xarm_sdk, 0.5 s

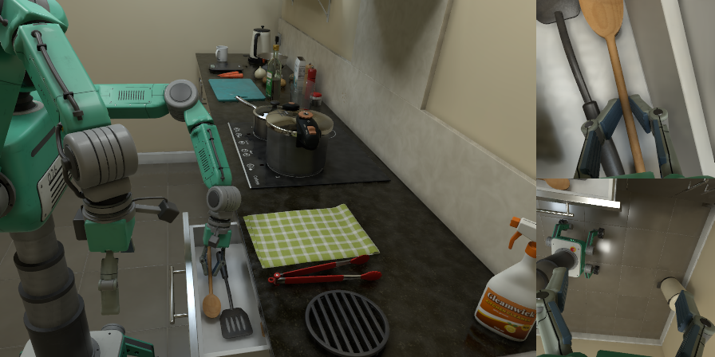R 330 -439 377, 0 0 -100, 0 -100 0, 116. L 468 -40 26, -18 -32 -93, -98 -1 19, 12. Base. Camera 474 -941 839, 14 86 -49, 99 -12 6
right.set_servo_cartesian([330.4, -439.4, 376.7, -179.9, 0.1, 0.0])
right.set_gripper_position(850)
left.set_servo_cartesian([467.8, -39.8, 26.4, 168.3, -18.2, -85.5])
left.set_gripper_position(85)
base.move(0.0, 0.0, 0.0)

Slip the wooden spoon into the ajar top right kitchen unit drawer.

right.set_servo_cartesian([330.5, -439.2, 376.7, -179.9, 0.1, 0.0])
left.set_servo_cartesian([465.9, -39.7, 17.6, 168.7, -18.4, -85.7])
left.set_gripper_position(195)
base.move(0.0, -0.2, 0.0)
